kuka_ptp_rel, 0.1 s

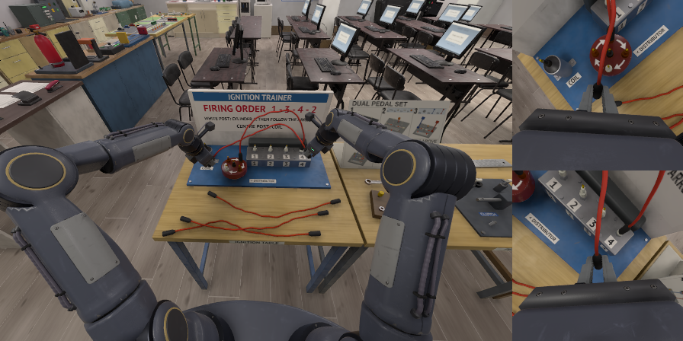R joints -11 45 -10 63 -1 49 127, 685 -155 959, 41 22 -89, 76 -62 20, 16. L joints 27 34 37 86 -42 45 157, 609 236 948, 44 -16 -88, -66 -73 -19, 16. Torso joints 452. Base. Head 5 45. Camera 55 7 1469, 70 6 -71, 8 -100 0

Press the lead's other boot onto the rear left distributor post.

R: PTP_REL {A1 0.56, A2 0.45, A3 1.05, A4 -0.13, A5 1.89, A6 -2.75, A7 0.71}
R: GRIP(0.1)
L: PTP_REL {A1 0.39, A2 0.04, A3 0.10, A4 0.60, A5 0.68, A6 -3.80, A7 1.73}
L: GRIP(0.2)
